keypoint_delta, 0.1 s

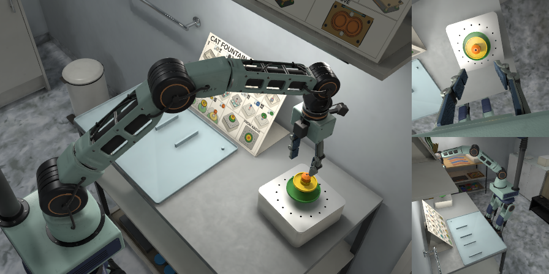R 265 919 794, 1 100 0, 57 0 -82, 65. Base. Camera 1205, -1 72 69, 100 1 0

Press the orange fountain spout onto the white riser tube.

R492482493491500511508500487 B500500500
